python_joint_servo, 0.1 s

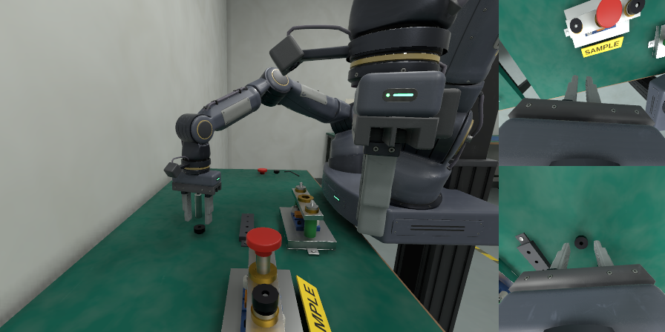R joints -27 81 17 46 -37 69 -26, 552 143 44, 0 0 -100, 97 -26 0, 46. L joints 51 3 10 103 -18 61 -55, 302 486 217, 0 0 -100, -35 -94 0, 15. Torso joints 508. Base. Camera 413 696 314, 2 -97 -23, -100 -2 1
right.servo_j([-0.463, 1.414, 0.298, 0.812, -0.643, 1.202, -0.448])
right.gripper.move(0.046)
left.servo_j([0.882, 0.059, 0.171, 1.799, -0.313, 1.069, -0.952])
left.gripper.move(0.015)
torso.move(0.508)
base.move(0.000, 0.000, 0.000)

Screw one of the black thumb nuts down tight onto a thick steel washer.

right.servo_j([-0.461, 1.421, 0.296, 0.810, -0.643, 1.197, -0.448])
